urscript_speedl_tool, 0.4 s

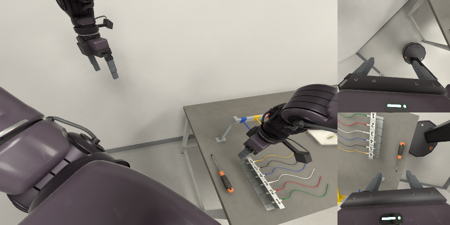R 323 446 192, 0 100 0, -88 0 -48, 69. L -262 231 439, 0 100 0, 83 0 -55, 110. Base. Camera 700, 0 74 67, 100 0 0

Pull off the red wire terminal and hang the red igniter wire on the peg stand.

speedl(in_tool([0.111, -0.073, 0.089, 0.01, 0.01, -0.73]), a=5) # right
rq_move(120) # right
speedl(in_tool([0.000, 0.000, 0.000, 0.00, 0.00, 0.00]), a=5) # left
rq_move(0) # left
set_base([0.000, 0.000, 0.000])
